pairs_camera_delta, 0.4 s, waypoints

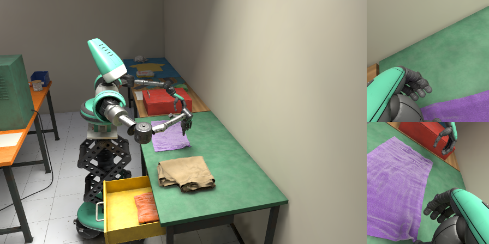R 2 64 1940, -3 86 52, 0 -52 86, 45, tips 15 16 125, 21 77 126, 4 77 125, -12 77 122, -28 79 109. L -31 -101 2322, -3 99 16, -97 1 -26, 46, tips 15 -16 124, 21 -77 126, 4 -77 125, -12 -78 122, -27 -80 109. Base. Camera 1841, 1 -90 -43

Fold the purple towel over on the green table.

R: position x=+10 y=+7 z=+15 rotation rx=-2.5 ry=-1.5 rz=-0.9 thumb thumb_x=+0 thumb_y=+0 thumb_z=+0 index index_x=+0 index_y=+0 index_z=+0 middle middle_x=+0 middle_y=+0 middle_z=+0 ring ring_x=+0 ring_y=+0 ring_z=+0 little little_x=+0 little_y=+0 little_z=+0 | L: position x=-54 y=+38 z=-130 rotation rx=+7.6 ry=+25.7 rz=+10.1 grip=-1 thumb thumb_x=+0 thumb_y=+1 thumb_z=+0 index index_x=+0 index_y=+0 index_z=+0 middle middle_x=+0 middle_y=+0 middle_z=+0 ring ring_x=+0 ring_y=-1 ring_z=+0 little little_x=+0 little_y=+1 little_z=+1 | base forward=+0 left=+0 turn_left=+0.0
